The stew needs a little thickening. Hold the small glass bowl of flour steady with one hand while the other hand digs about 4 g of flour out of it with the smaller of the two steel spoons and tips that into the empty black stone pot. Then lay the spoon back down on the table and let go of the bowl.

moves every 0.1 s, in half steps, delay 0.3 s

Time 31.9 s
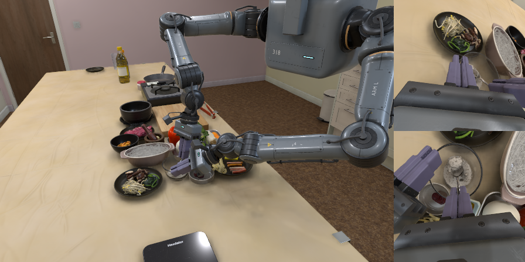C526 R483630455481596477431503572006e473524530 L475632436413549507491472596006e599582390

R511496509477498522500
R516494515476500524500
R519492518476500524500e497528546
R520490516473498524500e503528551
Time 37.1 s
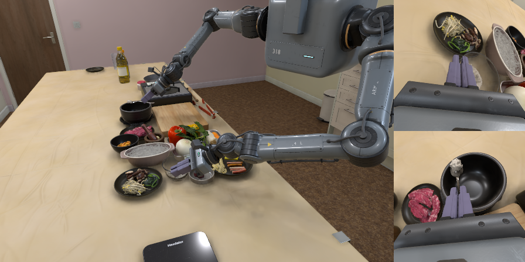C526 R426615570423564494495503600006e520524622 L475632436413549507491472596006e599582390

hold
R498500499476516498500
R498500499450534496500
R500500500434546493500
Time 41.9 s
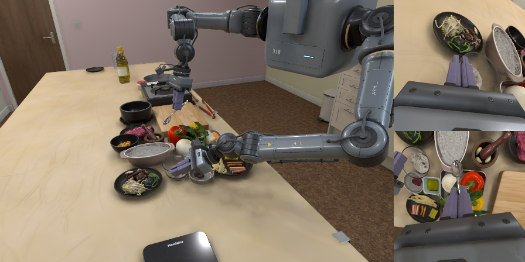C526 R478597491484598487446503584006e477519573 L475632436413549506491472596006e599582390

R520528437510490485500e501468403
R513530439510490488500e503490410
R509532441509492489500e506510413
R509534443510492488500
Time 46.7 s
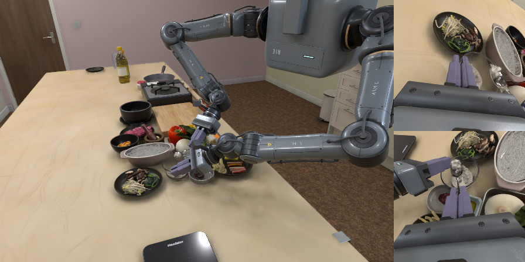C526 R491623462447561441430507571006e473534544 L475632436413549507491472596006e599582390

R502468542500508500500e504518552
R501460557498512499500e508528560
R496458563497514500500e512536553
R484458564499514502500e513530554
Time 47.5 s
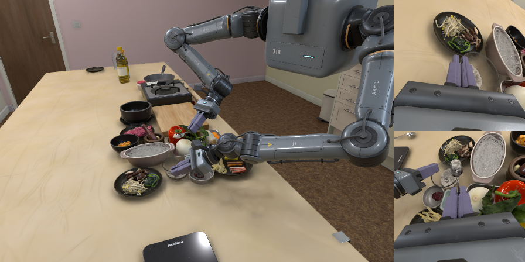C526 R490612479441561448438508578006e475540560 L475632436413549507491472596006e599582390

R438496543501510498500e550470604
R433500542501510498500e552480585
R427502549501512498500e548484569
R427502557501514498500e540478552
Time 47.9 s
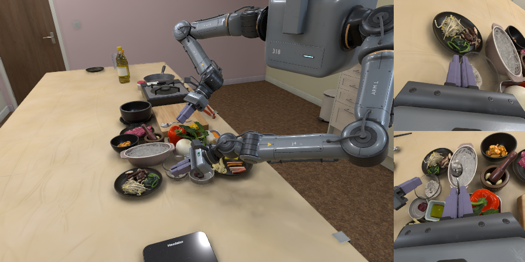C526 R476608491435561455448507585006e484536586 L475632436413549507491472596006e599582390

R430500559501516498500
R436500564501516498500
R444500570501516498500
R452498577501516498500
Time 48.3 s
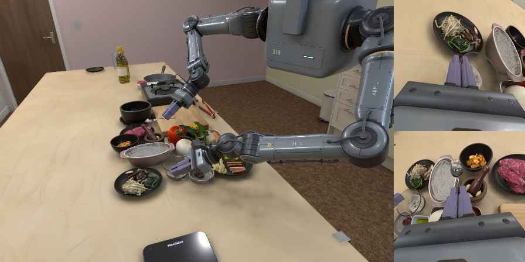C526 R461608502432562462456507590006e494532601 L475632436413549507491472596006e599582390

R459500580500516500500
R465500582500516500500
R470500586501516498500
R470500586501514498500
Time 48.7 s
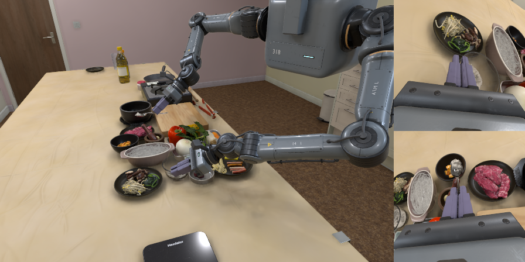C526 R448608518428563470468507594006e502528610 L475632436413549507491472596006e599582390

R471504582500514500500
R470508579500514500500
R469512577500512500500e533496516
R466516575500510500500e524498512
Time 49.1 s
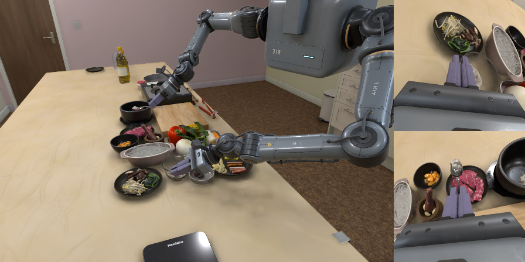C526 R442608536426564479479507597006e512525617 L475632436413549507491472596006e599582390

R465520569500510500500e515500507
R465520567500510500500
R466520565500510500500
R472518557500508500500
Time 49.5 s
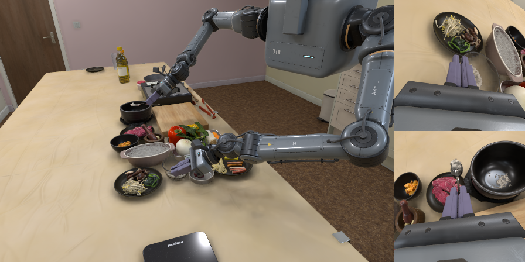C526 R435612553424564486487507599006e519524621 L475632436413549507491472596006e599582390

R479514542
R487510523500502500500
R495504509
R499500502
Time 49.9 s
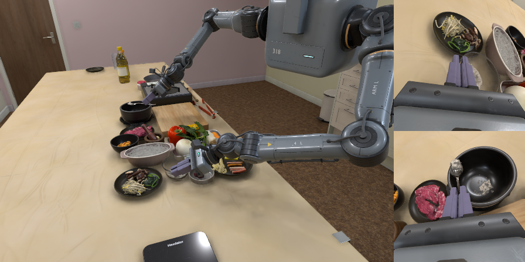C526 R428616566424564490494508599006e520524621 L475632436413549507491472596006e599582390

hold
hold
hold
hold
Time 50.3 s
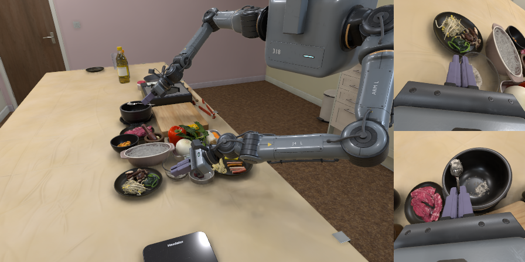C526 R427617568424564491494508600006e520524621 L475632436413549507491472596006e599582390

R500500500477518497500
R500500500451534494500
R500500500435546492500e512508504
R500498497425554491500
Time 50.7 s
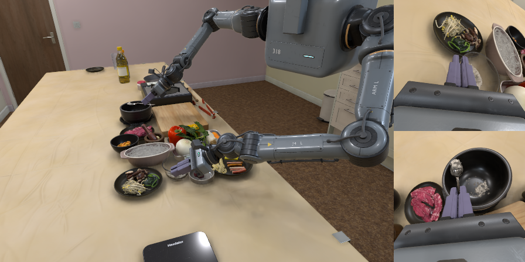C526 R427617568424564491496510599006e520524621 L475632436413549507491472596006e599582390

R500498497419558492500
R500500497415558491500
R498498499415560491500e502500501
R498498499415560491500e494494498
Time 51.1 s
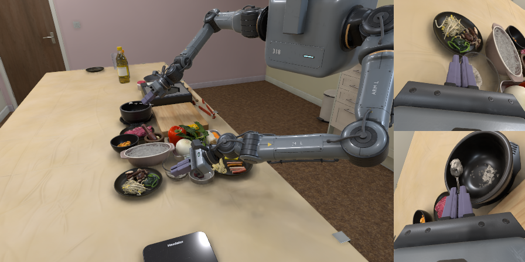C526 R427617568423562486532556576006e521525622 L475632436413549507491472596006e599582390

R498500499413560490500e488492496
R498500499415560488500
R498498499421556490500e488496496
R500498500429550492500
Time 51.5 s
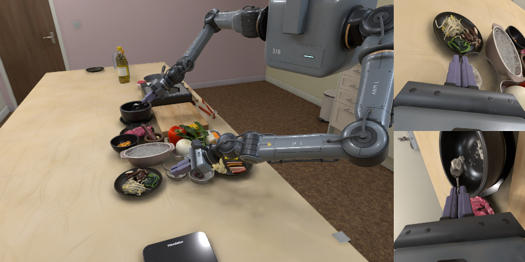C526 R426616568420557483557582508006e522525622 L475632436413549507491472596006e599582390

R500498500443540495500
R498498499457530496500e491496495
R500500500475516496500
R499500502491506498500
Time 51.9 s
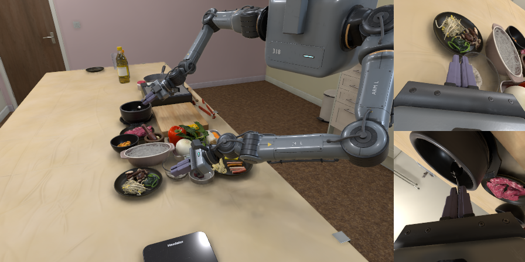C526 R426616568417553484552563442006e519524621 L475632436413549507491472596006e599582390

hold
R500500500
hold
hold
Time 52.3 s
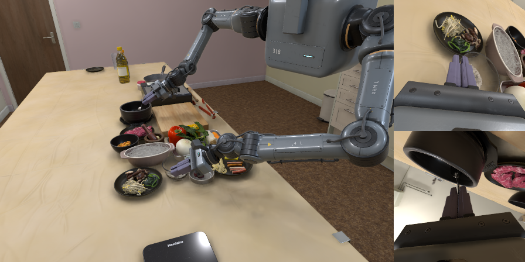C526 R426616568416552484546551428006e518524621 L475632436413549507491472596006e599581390

R495494496522488502500
R491488493543474504500
R488482490563462504500
R486478489575454506500
R478478483579450507500
R470482476580448505500
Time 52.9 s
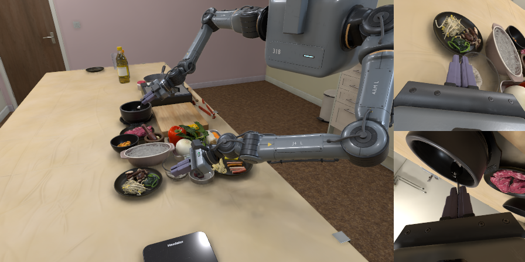C526 R425615567417554485551563441006e518524621 L475632436413549507491472596006e599581390

R459486468580446505500
R447492460579446504500
R435502450577452503500
R427508441574456503500
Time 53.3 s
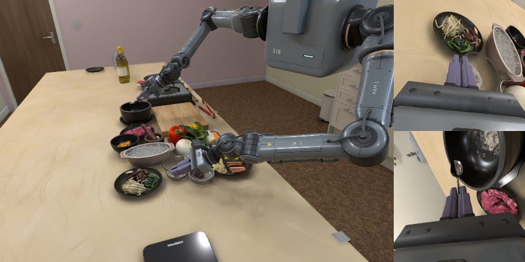C526 R421610563420558487558581507006e516523620 L475632436413549506491472596006e599581390

R423510436570458502500
R422512438567460500500
R423518439562464499500e423518413
R427524441557466499500
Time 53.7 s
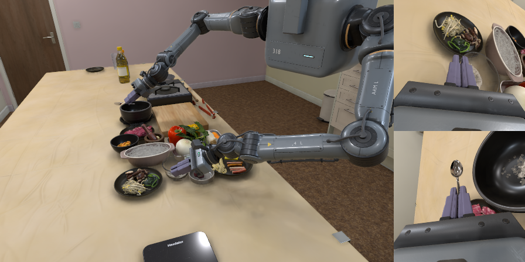C526 R407611553422562493541559570006e503527610 L475632436413549506491472596006e599581390

R430534447546474501500
R438550453534482499500
R447560458521490499500
R455564464510496500500
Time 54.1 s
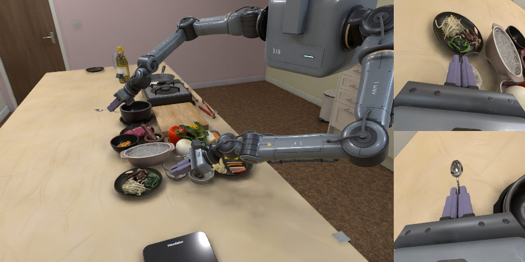C526 R390614539423564501516518597006e486532591 L475632436413549506491472596006e599582390

R459570468503500500500
R463568473
R473558479
R483546486499502502500
